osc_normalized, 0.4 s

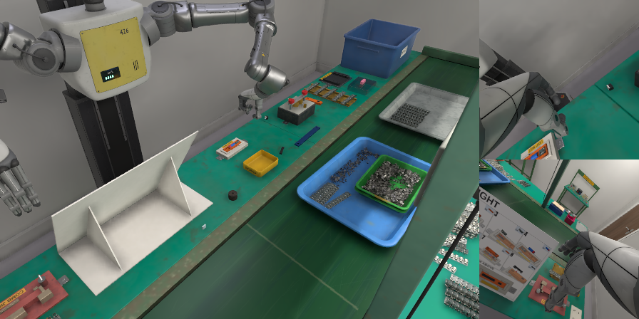R 493 -501 1050, 0 0 -100, 100 0 0, 104, tips 9 -10 133, 25 112 135, 7 113 135, -11 113 131. L 461 331 843, -3 0 -100, 100 -7 -3, 12, tips 16 -31 122, 18 -71 124, 7 -47 80, -11 -43 72. Base. Camera 1193 -587 1552, -51 59 -62, 76 65 0

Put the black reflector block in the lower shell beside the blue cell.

[0.001, 0.002, 0.001, 0.000, 0.000, 0.000, -1.00, 0.000, 0.000, 0.000, 0.000, 0.000, 0.000, 0.000, 0.000, 0.000, 0.000, 0.000, 0.000, -0.085, 0.487, -0.141, -0.002, -0.010, -0.041, 0.75, 0.000, 0.000, 0.000, 0.000, 0.000, 0.000, 0.000, 0.000, 0.000, 0.000, 0.000, 0.000, 0.000, 0.000, 0.000]
